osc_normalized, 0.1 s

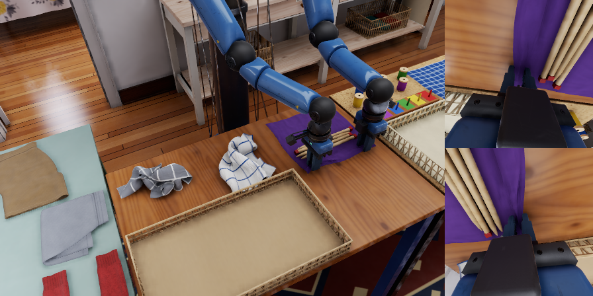R 577 -21 13, 0 0 -100, 100 0 0, 16. L 582 179 13, 0 0 -100, -100 0 0, 21. Base. Camera 1200 -554 872, -67 24 -70, 40 91 -7

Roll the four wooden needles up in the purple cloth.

[-0.005, 0.006, 0.000, 0.003, -0.007, 0.000, 0.74, -0.003, 0.000, 0.000, 0.001, -0.008, 0.000, 0.78, 0.000, 0.000, 0.000]
